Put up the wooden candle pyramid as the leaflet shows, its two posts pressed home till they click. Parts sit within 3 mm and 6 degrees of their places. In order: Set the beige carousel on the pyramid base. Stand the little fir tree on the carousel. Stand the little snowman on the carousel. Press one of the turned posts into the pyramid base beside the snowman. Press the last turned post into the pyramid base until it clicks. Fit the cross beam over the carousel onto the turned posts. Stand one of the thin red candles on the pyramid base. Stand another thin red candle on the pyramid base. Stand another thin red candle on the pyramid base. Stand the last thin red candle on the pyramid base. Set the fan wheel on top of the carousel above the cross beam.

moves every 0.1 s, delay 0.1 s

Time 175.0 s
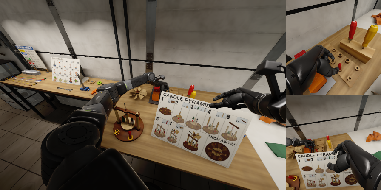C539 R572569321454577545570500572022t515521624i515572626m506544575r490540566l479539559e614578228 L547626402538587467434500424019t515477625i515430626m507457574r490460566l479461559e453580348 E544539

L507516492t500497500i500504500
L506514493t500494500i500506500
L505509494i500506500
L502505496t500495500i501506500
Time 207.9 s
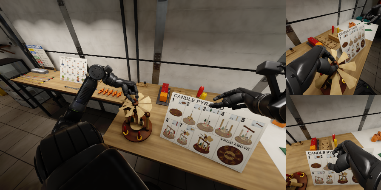C539 R572569321454577545570500572022t515521624i515572626m506544575r490540566l479539559e614578228 L488587344540579454424501435002t516467624i516445626m507455563r490457556l478458550e409603312 E544539

hold
L500499500
hold
hold
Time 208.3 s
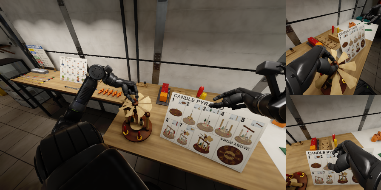C539 R572569321454577545570500572022t515521624i515572626m506544575r490540566l479539559e614578229 L488587345540579454424500435002t516467624i516444626m507455563r490457556l478458550e409603313 E544539

hold
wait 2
L501499499t500486496i502513496
Lt501500500i500501500
L501498499t500501500i500499500
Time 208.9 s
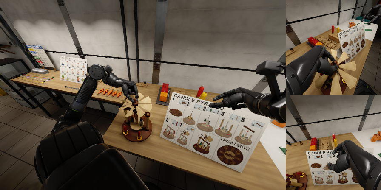C539 R572569321454577545570500572022t515521624i515572626m506544575r490540566l479539559e614578228 L488587345540579454424500435003t516467624i516444626m507455563r490457556l478458550e409602313 E544539

Lt500502500i500499499
Lt500501499i500498499
L500497500t500502500i500498500
L497492503t500507500i499489500m500500502r500502504l500501503
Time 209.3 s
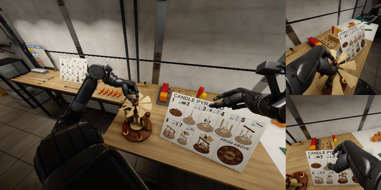C539 R572569321454577545570500572022t515521624i515572626m506544575r490540566l479539559e614578228 L488587344540579453424500435007t516470624i516442625m507455563r490457556l478458550e409602313 E544539

L495486507t499503500i499494500m500503504r500501504
L496479512t499507500i499491500m500501507r500503504l501502506
L500474516500499500500t500506500i500493500m500500504r500501505l500501503
L515475519499497499500t500504500m500500503r500501505l500500503
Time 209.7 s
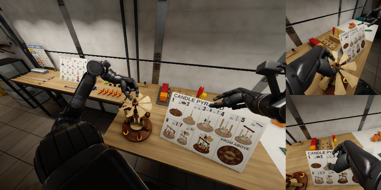C539 R572569321454577545570500572022t515521624i515572626m506544575r490540566l479539559e614578228 L486582348540579454424500435015t515475624i515434626m507457567r490459560l478459554e408599316 E544539

L531479520499495499500t500501500m500500502r500500504l501501503
L536483518498494499500m499500505
L534486515499495498500r500500502l501501502
L525490511499496498500m500500502
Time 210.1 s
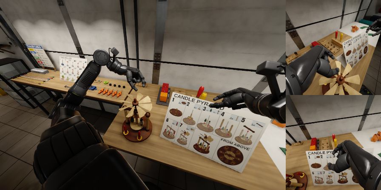C539 R572569321454577545570500572022t515521624i515572626m506544575r490540566l479539559e614578228 L496573356543578454427499431022t515479624i515428626m506457572r490460565l479461558e408584325 E544539

L517493507500497499500m500500501l500500501
L508496503
hold
L501499498
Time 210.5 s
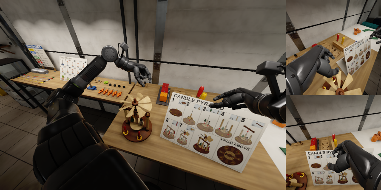C539 R572569321454577545570500572022t515521624i515572626m506544575r490540566l479539559e614578228 L503570360545577455430500429022t515479624i515427626m506457574r490460566l479461559e408575329 E544539

hold
hold
hold
hold
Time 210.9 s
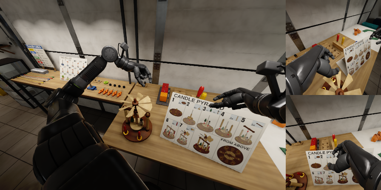C539 R572569321454577545570500572022t515521624i515572626m506544575r490540566l479539559e614578228 L504570360546577456430500428022t515479624i515427626m506457574r490460566l479461560e408575329 E544539

hold
hold
hold
hold
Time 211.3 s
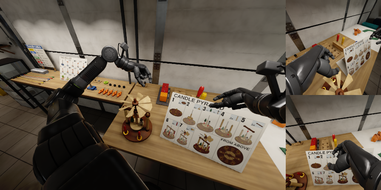C539 R572569321454577545570500572022t515521624i515572626m506544575r490540566l479539559e614578228 L504570360546577456430500428022t515479624i515427626m506457574r490460566l479461560e408575329 E544539

hold
hold
hold
hold
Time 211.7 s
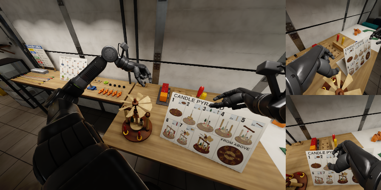C539 R572569321454577545570500572022t515521624i515572626m506544575r490540566l479539559e614578228 L504570360546577456430500428022t515479624i515427626m506457574r490460566l479461560e408575329 E544539

done
